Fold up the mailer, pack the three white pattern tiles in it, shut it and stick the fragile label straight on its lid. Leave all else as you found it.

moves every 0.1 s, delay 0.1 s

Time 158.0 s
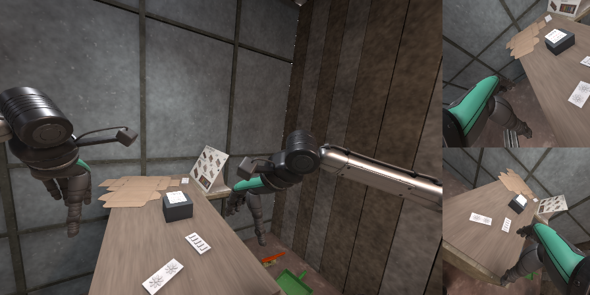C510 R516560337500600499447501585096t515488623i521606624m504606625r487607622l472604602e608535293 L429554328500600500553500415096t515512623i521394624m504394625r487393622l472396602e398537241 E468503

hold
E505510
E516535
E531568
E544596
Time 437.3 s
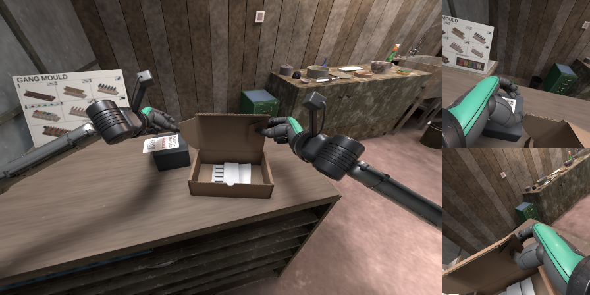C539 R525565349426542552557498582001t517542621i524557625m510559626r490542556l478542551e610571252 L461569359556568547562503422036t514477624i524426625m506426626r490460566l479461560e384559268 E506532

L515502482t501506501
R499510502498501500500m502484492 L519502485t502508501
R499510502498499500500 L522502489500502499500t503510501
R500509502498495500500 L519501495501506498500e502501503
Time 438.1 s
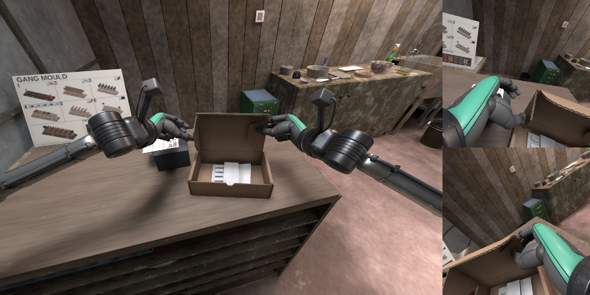C539 R525564349419542540543498590001t515542621i523556624m500559626r490542556l478542551e613568251 L473568351567564538548503412041t514482624i524426625m506426626r490460566l479461560e383559267 E506532

R501505503498483500500t501519492m506489495 L510499504502519495500
R501504503499484500500 L509498504501518494500t503502500
R501503504499484500500t499518492m501486493 L508497504501518493500t503501500
R501503505499484500500 L508498504501518493500t503500500
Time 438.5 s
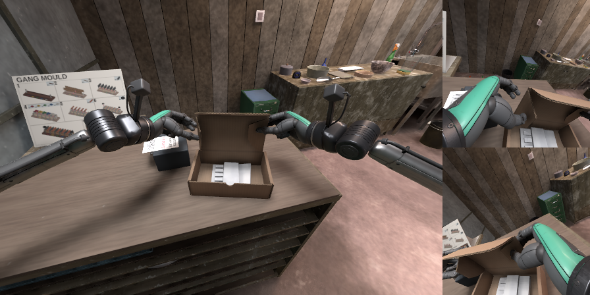C539 R525565349411542520521499598001t517542622i523557625m506558626r490542556l478542551e616560251 L478568352579557520523502403043t515484625i524426625m506426626r490460566l479461560e381557264 E506532

R501503505499485500500 L508498504502517493500t501497500i500503500m500504500
R501503503500487500500 L508498503501515494500t500494500i500504500m500506500
R500503502500490500500e495503507 L507498502501513495500i500504500
R500503501500494499500t498520491m500489495 L507498501501509495500t500494500i500504500m500506500
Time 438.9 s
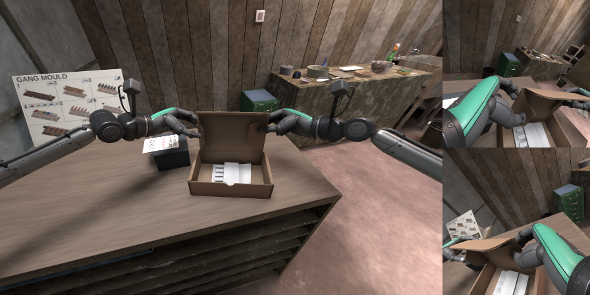C539 R525565350409542501501499600001t517541622i523557625m505556625r490542556l478542551e615558254 L481567352587549502500503400037t514482625i524429625m506431626r490460566l479461560e381557265 E506532

L506499500500506496500t501494500i500504500m500506500
L505500499499505497500t502494500i500504500m500506500
L505500500500504497500t502500500i500504500m500506500e503502504
Rt497521490i499490496m500491495 L505500500500504497500i500504500m500501499
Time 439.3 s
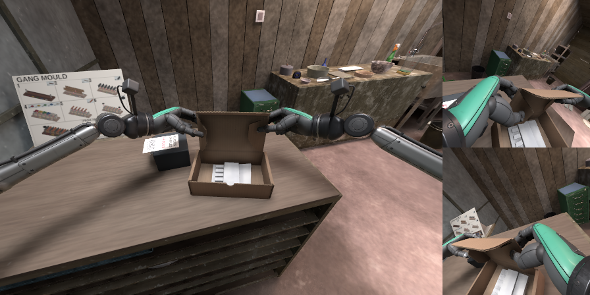C539 R525565350409542498497499600001t517540622i523557624m505555625r490542556l478542551e614558255 L483566352589545493491504400027t513477625i524434625m506437626r490460566l479461560e383559267 E506532

L504500501500503498500i500504500
L504500501500502499500i500505500
L503500502500502500500i500505500
L503500502499502500500t503489498i499502499m500503499l500500499
